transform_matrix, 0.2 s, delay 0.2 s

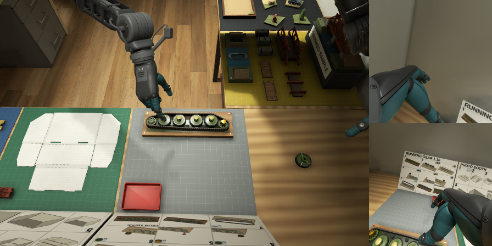R 519 -244 178, 6 38 -93, 99 -16 0, 51, tips 15 2 124, 15 91 126, 6 44 74, -10 40 66. L 751 164 371, 59 -51 -63, -73 -67 -15, 96, tips 15 12 123, 21 -106 124, 4 -106 125, -13 -107 122. Base. Camera 926 -165 748, -52 -3 -86, -2 100 -2
right matrix: 0.145 0.988 0.058 0.519 0.914 -0.156 0.375 -0.244 0.380 -0.002 -0.925 0.178; gripper: 0.051; thumb: 0.015 0.002 0.124; index: 0.015 0.091 0.126; middle: 0.006 0.044 0.074; ring: -0.010 0.040 0.066
left matrix: 0.347 -0.731 0.588 0.751 -0.546 -0.667 -0.506 0.164 0.762 -0.146 -0.631 0.371; gripper: 0.096; thumb: 0.015 0.012 0.123; index: 0.021 -0.106 0.124; middle: 0.004 -0.106 0.125; ring: -0.013 -0.107 0.122
base: 0.000 0.000 0.000

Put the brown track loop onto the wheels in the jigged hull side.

right matrix: 0.168 0.983 0.068 0.525 0.892 -0.181 0.414 -0.253 0.419 -0.009 -0.908 0.193; thumb: 0.015 0.001 0.124; middle: 0.006 0.044 0.073; ring: -0.010 0.040 0.065
left matrix: 0.347 -0.730 0.588 0.751 -0.547 -0.667 -0.506 0.165 0.762 -0.146 -0.631 0.371
